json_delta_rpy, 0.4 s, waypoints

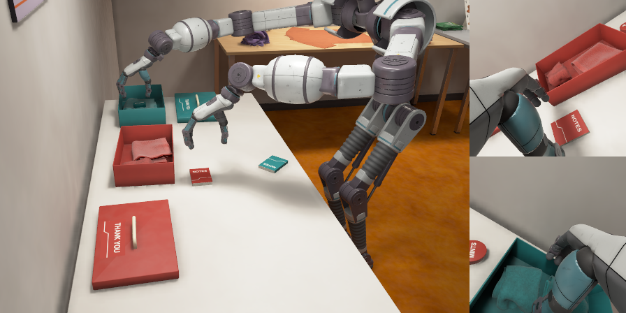R 996 -343 121, 3 -1 -100, 98 -18 3, 81, tips 21 7 153, 30 109 154, 6 109 155. L 841 259 147, 0 0 -100, -99 12 0, 93, tips 21 -1 153, 30 -114 155, 6 -115 155. Base. Camera 1206 1530 789, -30 -83 -47, -94 33 2

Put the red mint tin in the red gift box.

{"right": {"position": {"x": 48.4, "y": 144.7, "z": -10.9}, "rotation": {"roll": -0.7, "pitch": -1.6, "yaw": 0.0}, "grip": 0.69, "thumb": {"thumb_x": 0.1, "thumb_y": -0.7, "thumb_z": 0.0}, "index": {"index_x": 0.0, "index_y": 0.2, "index_z": 0.0}, "middle": {"middle_x": 0.0, "middle_y": 0.0, "middle_z": -0.2}}, "left": {"position": {"x": -0.4, "y": -0.5, "z": 0.6}, "thumb": {"thumb_x": 0.4, "thumb_y": 0.2, "thumb_z": 0.0}, "index": {"index_x": -0.1, "index_y": 0.3, "index_z": 0.0}, "middle": {"middle_x": 0.0, "middle_y": -0.2, "middle_z": 0.0}}, "base": {"forward": 0.0, "left": 0.1, "turn_left": 0.0}}
